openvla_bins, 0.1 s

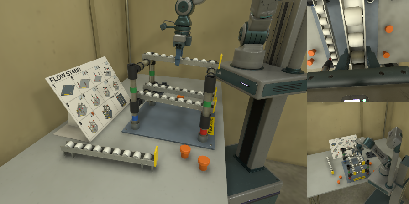R 114 -186 840, -6 89 45, 31 -41 86, 34. Base. Camera 1227, 0 -90 -43

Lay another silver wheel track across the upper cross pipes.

128 129 129 128 128 128 116 128 128 128
